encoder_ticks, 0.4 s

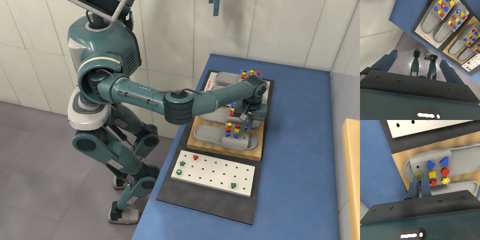R joints 101 42 -110 75 -79 81 -41, 554 -291 104, -1 0 -100, -95 32 1, 8. L joints 141 23 -125 72 -44 97 -143, 485 168 383, 0 0 -100, 0 -100 0, 110. Torso joints 342. Base. Camera 242 -1096 971, 5 71 -70, 100 -9 -1
3198,2528,800,2899,1155,2968,1580,8,3657,2310,630,2865,1550,3155,422,110,342,0,0,2048

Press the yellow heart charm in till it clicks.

3197,2528,799,2899,1154,2967,1580,0,3657,2310,630,2865,1550,3155,422,110,342,0,0,2048
